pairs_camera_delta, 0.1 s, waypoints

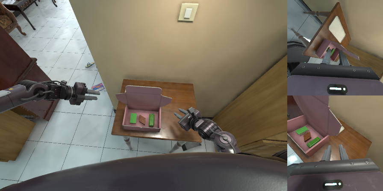R 199 97 744, -36 -25 90, 75 -65 13, 26. L -260 1 714, 67 9 74, 53 -76 -38, 26. Base. Camera 1622, 0 -54 -84

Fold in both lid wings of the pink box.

R: position x=+0 y=-24 z=+3 rotation rx=-0.8 ry=-2.9 rz=-10.8 | L: position x=-2 y=-10 z=+13 rotation rx=-11.6 ry=-2.1 rz=-5.2 | base forward=+0 left=+1 turn_left=+0.0
